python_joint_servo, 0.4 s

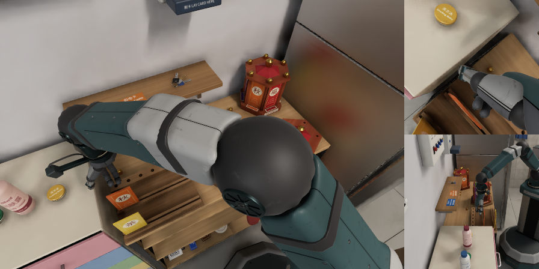R joints 17 37 80 63 28, 589 -134 164, -42 43 -80, 56 -57 -60, 0, tips 69 86 85, 23 68 99, 5 71 104. Torso joints 576. Base. Camera 317 54 730, 13 -58 -80, -98 -20 -1
arm.servo_j([0.302, 0.652, 1.392, 1.101, 0.497])
arm.gripper.move(0.000)
arm.move_thumb(0.069, 0.086, 0.085)
arm.move_index(0.023, 0.068, 0.099)
arm.move_middle(0.005, 0.071, 0.104)
torso.move(0.576)
base.move(0.000, 0.000, 0.000)

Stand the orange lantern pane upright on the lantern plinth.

arm.gripper.move(0.031)
arm.move_thumb(0.097, 0.020, 0.096)
